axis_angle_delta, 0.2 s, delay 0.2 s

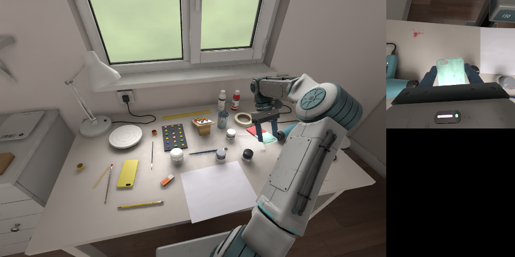R 468 -295 883, -53 -10 -84, -19 98 0, 69. Base. Head -11 42. Camera 5 134 1421, 72 -14 -67, -20 -98 0

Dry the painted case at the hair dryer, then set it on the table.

position: -0.3 -1.6 1.0; rotation: -0.15 0.31 0.94 29.1; gripper: 6.5
base: 0.0 0.0 0.0
